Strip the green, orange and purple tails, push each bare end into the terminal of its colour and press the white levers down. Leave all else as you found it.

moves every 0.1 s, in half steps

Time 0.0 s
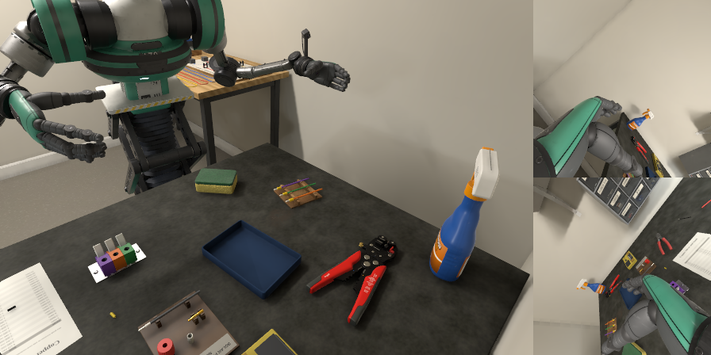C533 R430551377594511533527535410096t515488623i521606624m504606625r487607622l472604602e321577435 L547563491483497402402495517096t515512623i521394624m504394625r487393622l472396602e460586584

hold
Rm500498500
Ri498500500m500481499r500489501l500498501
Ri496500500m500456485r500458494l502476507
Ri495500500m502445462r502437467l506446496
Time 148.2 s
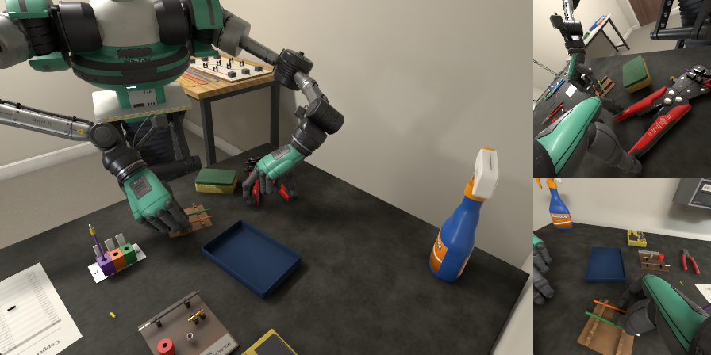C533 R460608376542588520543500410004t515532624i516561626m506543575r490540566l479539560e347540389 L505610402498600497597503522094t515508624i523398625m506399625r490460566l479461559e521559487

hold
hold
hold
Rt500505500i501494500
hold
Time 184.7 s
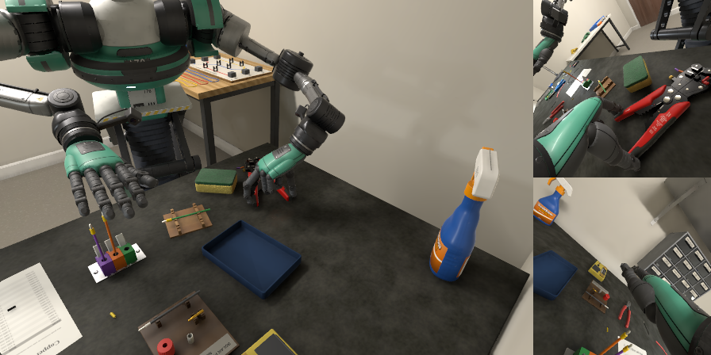C533 R444582348523588458560453435030t557603575i527643597m504653603r483644599l460621587e335531391 L505609401498600497597503522090t515504625i523400626m506399626r490460561l478460555e521560487

R487530489e496506500 Lm501502500
R480550484t499501499
R476560478m500499500
R478560484m500499500 Li500503501
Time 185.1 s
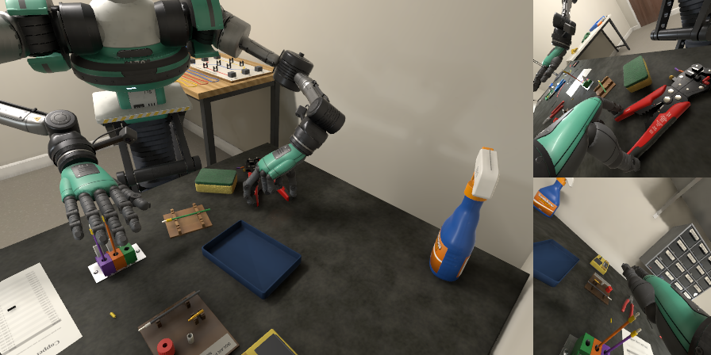C533 R440593344523588458560453435027t555604574i527644597m504649608r483645597l460622585e334534391 L505610401497600497597503522090t515504624i523400626m506399625r490460561l478460555e521560487

R483550490m500504495
R491536495
R498528498 Lm500502500
R500520500
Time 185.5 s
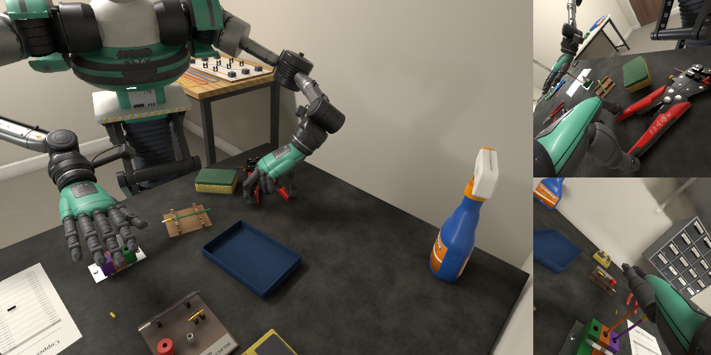C533 R439600344523588458560453435028t555604574i527644597m504651606r483645597l460622585e333539392 L505610401498600497597503522090t515504624i523400626m506399625r490460561l478460555e521560487

R500516502m500499500
R500510500 Lm499502501
R498512500m500504495
R498516500m500506493
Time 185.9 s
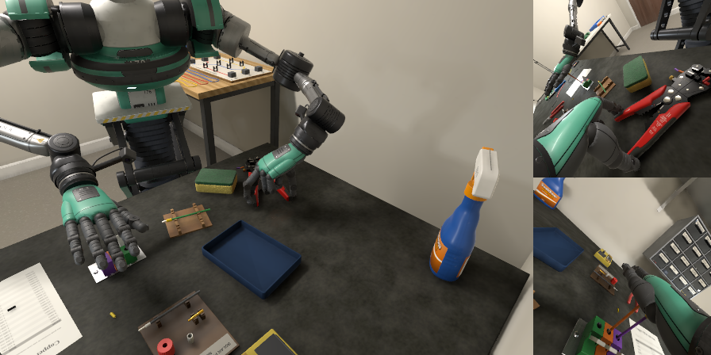C533 R438601344523588458560453435027t555604574i527644597m504649608r483645597l460622585e334540392 L505609401498600497597503522090t514504624i523400626m506399626r490460561l478460555e521560487

R498520500e504502500
Lm500501500
R498510500m500499500
hold
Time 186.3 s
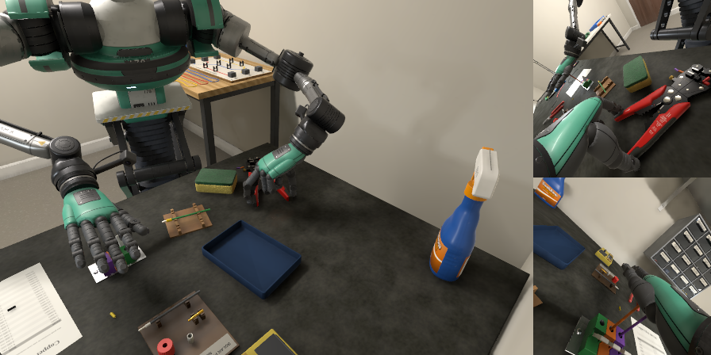C533 R438603344523588458560453435027t555604574i527644597m504649608r483645597l460622585e334540392 L505609401498600497597503522090t514504624i523400626m506399626r490460561l478460555e521560487

R498508500m500504495
Rm500506493
hold
Lm501502500
Rm500499500
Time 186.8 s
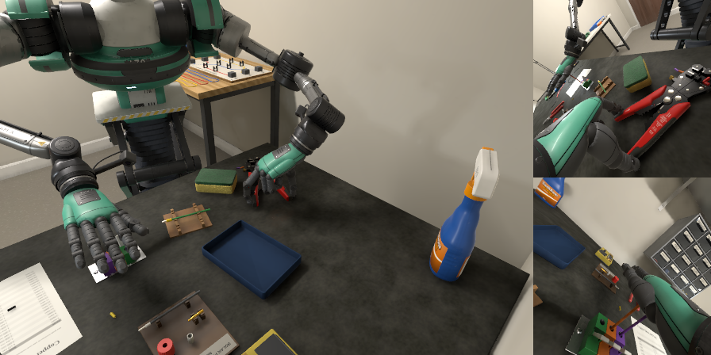C533 R438603344523588458560453435028t555604574i527644597m504651605r483645597l460622585e334540392 L505609401498600497597503522090t514504624i523400626m506399626r490460561l478460555e521560487

Lt501496501
Rm500503496
Lm500501500
Rm500506493
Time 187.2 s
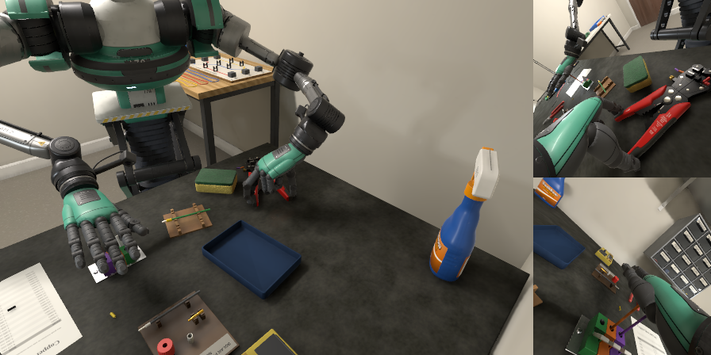C533 R438603344523588458560453435027t555604574i527644597m504648608r483645597l460622585e334540392 L505609401498600497597503522090t515504624i523400626m506399626r490460561l478460555e521560487

hold
hold
Rm500499500
Li500503500
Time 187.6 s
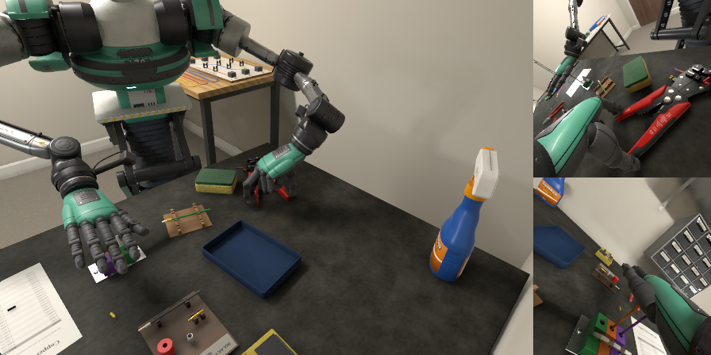C533 R438603344523588458560453435027t555604574i527644597m504649608r483645597l460622585e334540392 L505609401498600497597503522090t515504624i523400626m506399626r490460561l478460555e521560487

Rm500499500
Rm500506493 Lm499501500
hold
Rm500506493 Lt500495501
